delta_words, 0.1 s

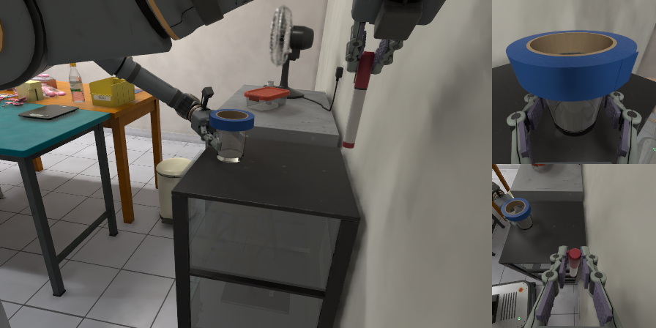R 163 32 431, 16 62 77, 98 0 -20, 18. L -23 282 757, 62 18 -77, -78 0 -62, 74. Camera 329, 2 41 91, 100 -6 0

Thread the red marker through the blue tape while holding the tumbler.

R right 0 close 18 L right 8 up 15 near 11 cw 1 close 8
